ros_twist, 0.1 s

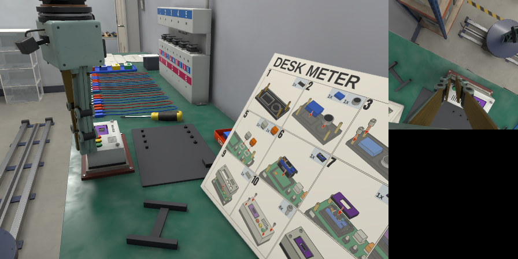R 734 172 80, 0 0 -100, -94 35 0, 15. Base. Camera 1214 -178 346, -48 79 -40, 85 52 1

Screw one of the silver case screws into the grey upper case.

twist: {linear: {x: 0.022, y: 0.000, z: -0.005}, angular: {x: 0.00, y: 0.01, z: 1.50}}
gripper: {position: 0.015}
cmd_vel: {linear: {x: 0.000, y: 0.000}, angular: {z: 0.00}}
